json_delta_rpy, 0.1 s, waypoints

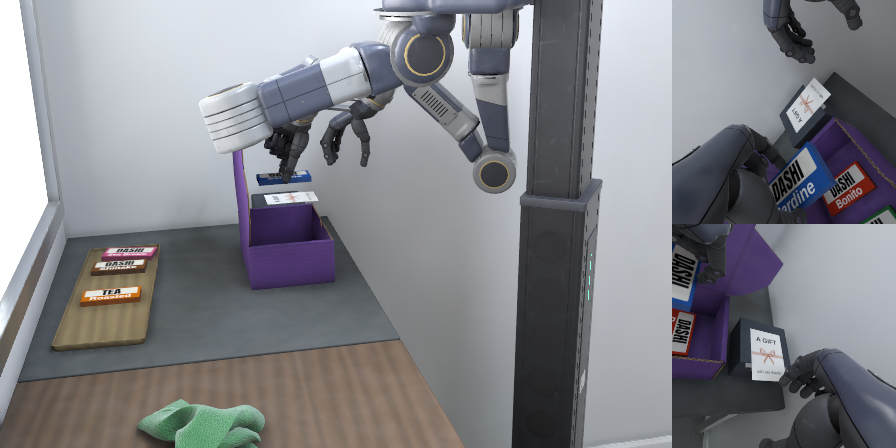R 378 -148 166, 0 -1 -100, 100 10 0, 60, tips 15 9 125, 21 84 126, 4 85 125, -12 85 122, -27 87 109. L 421 51 182, 24 19 -95, -61 80 1, 31, tips 15 -15 125, 15 -77 125, 6 -45 63, -10 -43 56, -22 -42 51. Base. Camera -400 1463 610, 43 -85 -31, -90 -44 -3

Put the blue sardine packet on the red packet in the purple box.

{"right": {"position": {"x": -0.2, "y": 0.6, "z": -0.2}, "rotation": {"roll": 0.2, "pitch": 0.4, "yaw": -0.5}, "thumb": {"thumb_x": 0.1, "thumb_y": 0.4, "thumb_z": -0.2}, "index": {"index_x": 0.0, "index_y": -0.6, "index_z": -0.1}, "middle": {"middle_x": 0.0, "middle_y": -1.0, "middle_z": 0.0}, "ring": {"ring_x": -0.1, "ring_y": 0.1, "ring_z": 0.0}, "little": {"little_x": -0.6, "little_y": -0.5, "little_z": 0.5}}, "left": {"position": {"x": 14.4, "y": 0.7, "z": -65.3}, "rotation": {"roll": 0.1, "pitch": -0.1, "yaw": -0.4}, "grip": 0.16, "thumb": {"thumb_x": 0.7, "thumb_y": -12.3, "thumb_z": -1.4}, "index": {"index_x": 1.3, "index_y": 11.5, "index_z": -1.1}, "middle": {"middle_x": 0.0, "middle_y": 0.0, "middle_z": -0.1}, "ring": {"ring_x": -0.1, "ring_y": -0.2, "ring_z": -0.2}, "little": {"little_x": 0.4, "little_y": 0.0, "little_z": 0.0}}, "base": {"forward": 0.2, "left": -0.4, "turn_left": 0.0}}
